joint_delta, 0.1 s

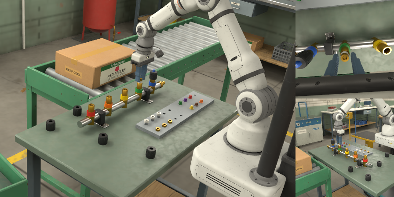R joints 8 37 94 0 48 -11, 629 -78 127, 0 0 -100, -6 100 0, 28. Torso joints 520. Base. Camera -378 1245 866, 52 -73 -45, -77 -63 12

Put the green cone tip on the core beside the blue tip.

R500496498500505500505
